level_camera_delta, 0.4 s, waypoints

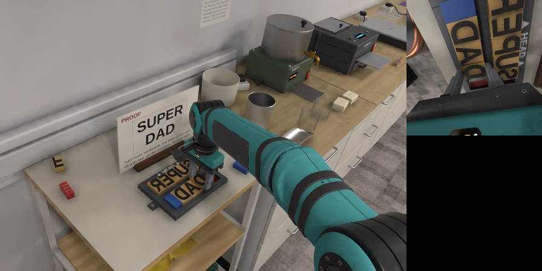R 69 725 725, 0 100 1, -73 0 68, 50. Camera 759, 7 61 79, 99 -11 0

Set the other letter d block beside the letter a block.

R499503500500500500490
